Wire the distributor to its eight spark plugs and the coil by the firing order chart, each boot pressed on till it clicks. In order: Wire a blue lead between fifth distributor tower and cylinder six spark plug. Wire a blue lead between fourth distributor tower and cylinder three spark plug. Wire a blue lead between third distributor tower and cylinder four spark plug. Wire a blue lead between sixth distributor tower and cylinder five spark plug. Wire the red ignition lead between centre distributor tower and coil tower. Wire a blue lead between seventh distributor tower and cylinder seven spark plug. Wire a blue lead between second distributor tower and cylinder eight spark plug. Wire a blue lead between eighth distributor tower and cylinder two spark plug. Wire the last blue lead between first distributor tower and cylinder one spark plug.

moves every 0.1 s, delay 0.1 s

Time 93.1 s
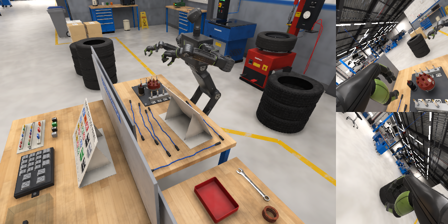C536 R439684799466589531408462508026t515526624i524567626m506567626r490540566l479540559e550673787 L499623580464589527571545446026t515473624i523433625m506432625r490460567l478461559e601616554

hold
hold
hold
B498498503
B494494510
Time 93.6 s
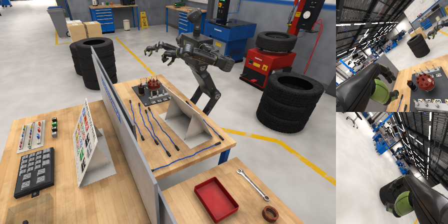C536 R439685799466589531408462508026t515526624i524567626m506567626r490540566l479540559e550673787 L499623580464589527571545446026t515473624i523433625m506432625r490460567l478461559e601616554

B489489519
B484483527
B480478535
B476473542
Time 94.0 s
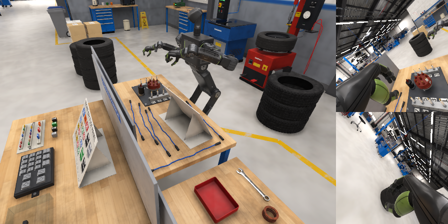C536 R434684797464589529408462502026t515526624i524567626m506567626r490540566l479540559e547673791 L507623583462589525574545451026t515473624i523433625m506432625r490460567l478461559e609616561

B472468549
B468464556
B465460562
B462456568
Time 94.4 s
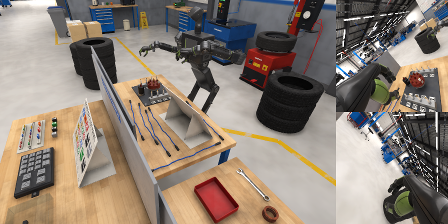C536 R423684794460589523408462488026t515526624i524567626m506567626r490540566l479540559e536673804 L528623593459589519581545463026t515473624i523433625m506432625r490460567l478461559e630616585

B460453572
B458451576
B457449579
B456447582
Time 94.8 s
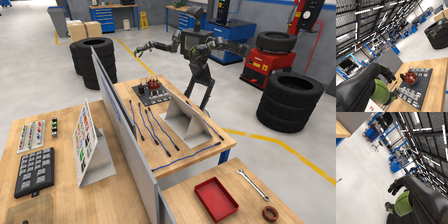C536 R408684786456589514413462468026t515526624i524567626m506567626r490540566l479540559e516673820 L555623614456589509587545481026t515473624i523433625m506432625r490460567l478461559e656616627

B455446583
B454445584
B454445583
B455446582
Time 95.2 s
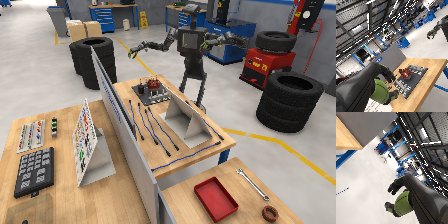C536 R395684775454589504422462450026t515526624i524567626m506567626r490540566l479540559e490673833 L576623638455589499589545501026t515473624i523433625m506432625r490460567l478461559e673616680

B456447581
B457449578
B459452574
B462456569
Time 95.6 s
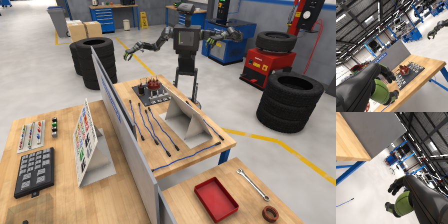C536 R383684758454589491438462431026t515526624i524567626m506567626r490540566l479540559e462673839 L594623675457589487586545524026t515473624i523433625m506432625r490460567l478461559e677616734

B464459565
B467462559
B471467552
B474471546
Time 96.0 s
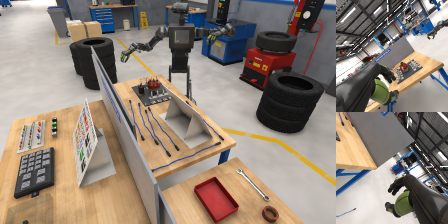C536 R377684744457589483452462421026t515526624i524567626m506567626r490540566l479540559e439673839 L600623702460589479580545540026t515473624i523433625m506432625r490460567l478461559e670616778

B478476538
B482481530
B487486522
B492492514
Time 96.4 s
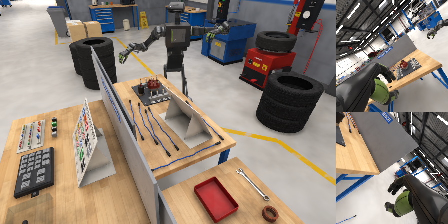C536 R375685736459589478461462416026t515526624i524567626m506567626r490540566l479540559e426673837 L601622718462589475575545548026t515473624i523433625m506432625r490460567l478461559e662616803

B497496506
B499497502
B497494502
B495490505
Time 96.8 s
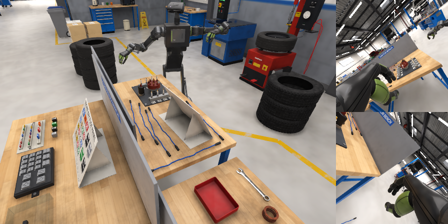C536 R375684734459589478463462416026t515526624i524567626m506567626r490540566l479540559e422673836 L601623721463589474574545550026t515473624i523433625m506432625r490460567l478461559e659616809

B492485508
B490479510
B488474512
B486471514
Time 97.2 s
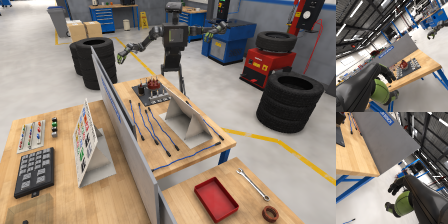C536 R370684733460589477465462415026t515526624i524567626m506567626r490540566l479540559e416673836 L596623725463589474573545552026t515473624i523433625m506432625r490460567l478461559e653616814

B484467516
B483463518
B481459520
B479455522
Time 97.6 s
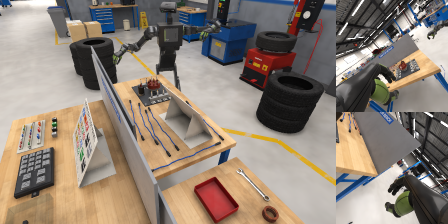C536 R360684731461589475469462413026t515526624i524567626m506567626r490540566l479540559e400673835 L587623732464589472570545555026t515473624i523433625m506432625r490460567l478461559e639616824

B478452524
B477449525
B475446527
B474443528
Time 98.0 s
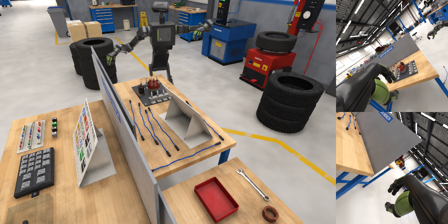C536 R343684725463589472476462411026t515526624i524567626m506567626r490540566l479540559e378673833 L569623745467589469566545560026t515473624i523433625m506432625r490460567l478461559e617616839

B473440529
B472438530
B471436531
B470435532
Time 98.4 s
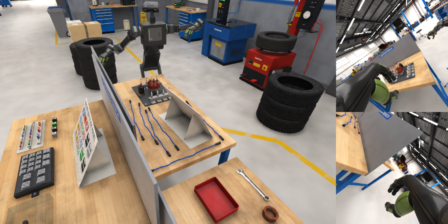C536 R325684717466589469484462409026t515526624i524567626m506567626r490540566l479540559e351673828 L548623757470589466560545566026t515473624i523433625m506432625r490460567l478461559e588616854

B469433533
B469433533
B469432533
B469431533
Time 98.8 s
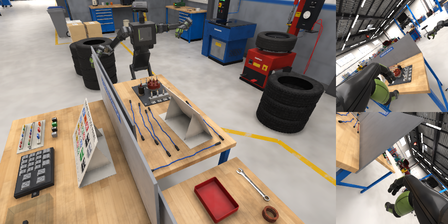C536 R308684709468589466491462408026t515526624i524567626m506567626r490540566l479540559e320673819 L526623767473589464554545571026t515473624i523433625m506432625r490460567l478461559e554616869

B469431534
B469431533
B469431533
B470433533
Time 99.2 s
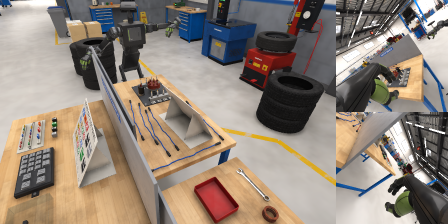C536 R289684696472589463501462408026t515526624i524567626m506567626r490540566l479540559e290673808 L500623776476589461547545576026t515473624i523433625m506432625r490460567l478461559e517616880

B470434533
B471436532
B472438530
B472440529
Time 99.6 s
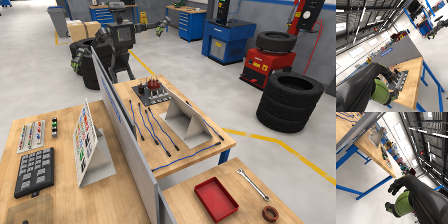C536 R270685680476589460511462408026t515526624i524567626m506567626r490540566l479540559e262673793 L471623783481589459539545580026t515473624i523433625m506432625r490460567l478461559e481616888

B473442528
R501499500 B475444527
B476447526
B477451524
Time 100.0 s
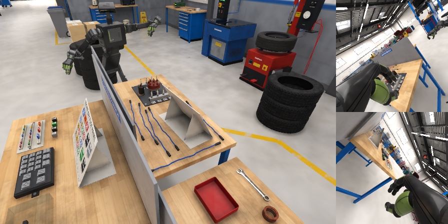C536 R257685669479589459517462409026t515526624i524567626m506567626r490540566l479540559e239673779 L451623786484589458533545583026t515473624i523433625m506432625r490460567l478461559e449616891

B479455522
B481458520
B482461519
B484466517
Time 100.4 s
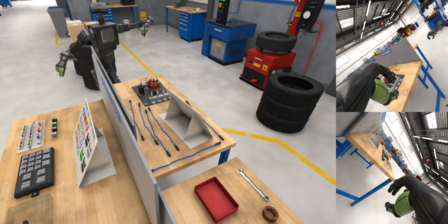C536 R246685656483589457524462411026t515526624i524567626m506567626r490540566l479540559e221673765 L431623787487589457526545585026t515473624i523433625m506432625r490460567l478461559e423616892

B485470515
B487474513
B490478511
B492483508
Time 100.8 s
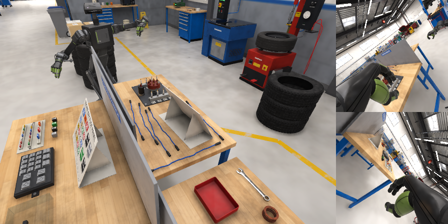C536 R240685648484589456528462412026t515526624i524567626m506567626r490540566l479540559e210673756 L419623787489589456523545586026t515473624i523433625m506432625r490460567l478461559e406616892

B494488506
B496492504
hold
hold
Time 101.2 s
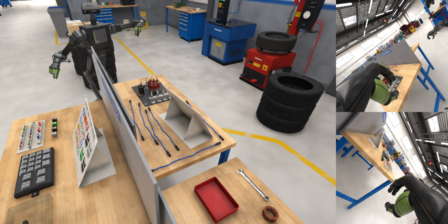C536 R238685645485589456530462412026t515526624i524567626m506567626r490540566l479540559e205673752 L414623787490589456521545587026t515473624i523433625m506432625r490460567l478461559e398616892

hold
hold
hold
hold
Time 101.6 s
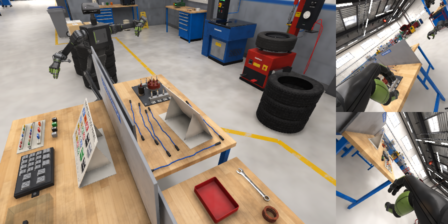C536 R239684645485589456530462412026t515526624i524567626m506567626r490540566l479540559e205673752 L415623788490589456521545587026t515473624i523433625m506432625r490460567l478461559e398616892

R501511505501500499500
R504523511503500499500
R506534516504500499500
R508539518504500499500
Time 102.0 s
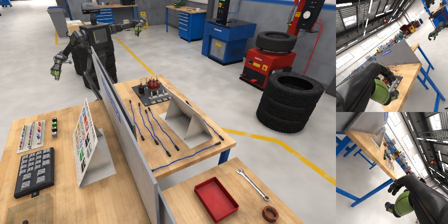C536 R240691648486590459529464411026t515526624i524567626m506567626r490540566l479540559e206674754 L415623787490589456521545587026t515473624i523433625m506432625r490460567l478461559e398616892

R508544520505500498500
R508546521505500498500
R508547521505500498500
R508547521505500498500
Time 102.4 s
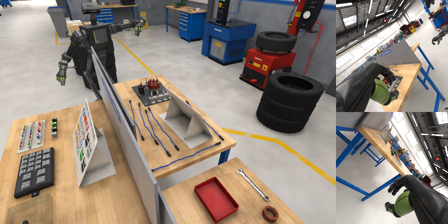C536 R243708656488593464528469409026t515526624i524567626m506567626r490540566l479540559e211680764 L415623787490589456521545587026t515473624i523433625m506432625r490460567l478461559e398616892

R508547521506500499500
R508548521506500499500
R508547521505499498500e506502512
R508547521505499498500e501499508
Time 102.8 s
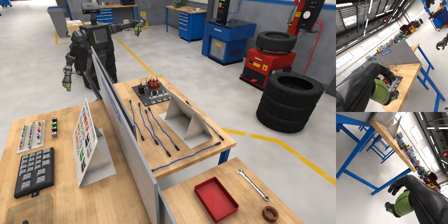C536 R246731667490596473528476407026t515526624i524567626m506567626r490540566l479540559e218684772 L415623788490589456521545587026t515473624i523433625m506432625r490460567l478461559e398616892

R508547521506500498500e506503507
R508547521506500498500e512507507
R508547521505500498500e514508507
R508547521505500498500
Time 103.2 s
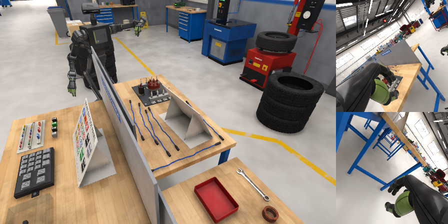C536 R249749676492598480528482405026t515526624i524567626m506567626r490540566l479540559e221685776 L415623788490589456521545587026t515473624i523433625m506432625r490460567l478461559e398616892

R508548521506500498500
R508547520505500498500
R508547521505500498500
R509546521505500498500
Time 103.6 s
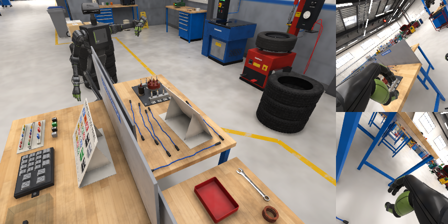C536 R253772686496599488527490404026t515526624i524567626m506567626r490540566l479540559e227689777 L415623788490589456521545587026t515473624i523433625m506432625r490460567l478461559e398616892

R508541518505500499500
R506534515504500499500
R504524511503500499500
R502514507
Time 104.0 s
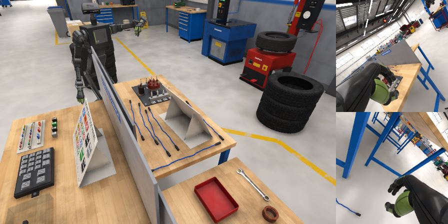C536 R256788694497600494527495404026t515526624i524567626m506567626r490540566l479540559e233692774 L415623788490589456521545587026t515473624i523433625m506432625r490460567l478461559e398616892

R501507503501500500500
hold
R500500499
hold
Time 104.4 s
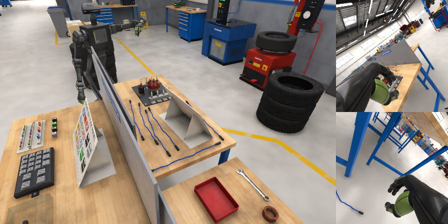C536 R257792696497600495527496404026t515526624i524567626m506567626r490540566l479540559e234693773 L415623788490589456521545587026t515473624i523433625m506432625r490460567l478461559e398616892

hold
B499496500
B496484500
B493471500
B491464500
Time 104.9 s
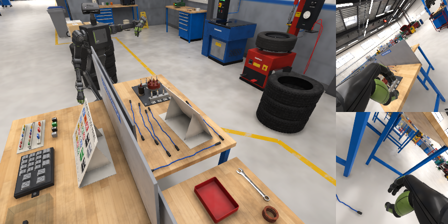C536 R254791694497600495527496404026t515526624i524567626m506567626r490540566l479540559e232693771 L413624786489589456521546587026t515473624i523433625m506432625r490460567l478461559e396616890

B491467500
B495479500
hold
hold
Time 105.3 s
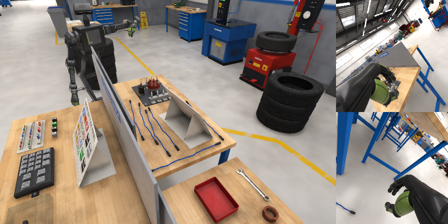C536 R242793685498600496527497404026t515526624i524567626m506567626r490540566l479540559e221693763 L399622776491590457522544587026t515473624i523433625m506432625r490460567l478461559e385616882

hold
hold
hold
hold
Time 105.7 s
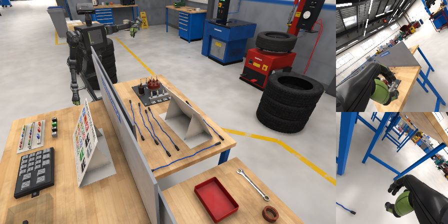C536 R245791687497600495527496404026t515526624i524567626m506567626r490540566l479540559e222693763 L403623779489589456521546587026t515473624i523433625m506432625r490460567l478461559e386616883

hold
hold
hold
hold
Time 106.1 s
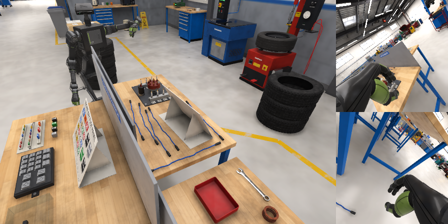C536 R244792686497600496527496404026t515526624i524567626m506567626r490540566l479540559e222693763 L402623778490589456521545587026t515473624i523433625m506432625r490460567l478461559e385616882

R500501500 L499500499
R499503499e500503500 L499502499e500503500
R500506499e500507500 L499506499e500507500
R500510500e499511500 L499509499e500511500
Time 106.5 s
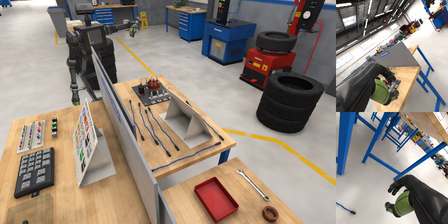C536 R244793686497600495527496404026t515526624i524567626m506567626r490540566l479540559e222694763 L402624778490589456521545587026t515473624i523433625m506432625r490460567l478461559e385617882

R500513500e499514500 L499512499e500514500
R499516500e500517501 L499515500e500517500
R499518499e500519501 L499518500e500519500
R500522500e500521499 L500521499e500521500
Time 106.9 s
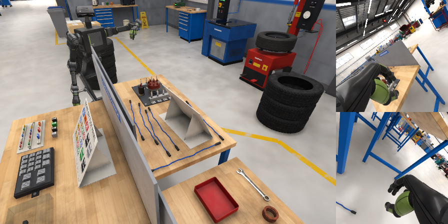C536 R244799686497600496527496404026t515526624i524567626m506567626r490540566l479540559e222699763 L402630778490589456521545587026t515473624i523433625m506432625r490460567l478461559e385622882

R500525500e501522497 L500524499e500522500
R500526499e503522497 L500525499e499522501
R500522499e501522499 L500523499e499521501
R499521500e500521500 L500521499e500521500
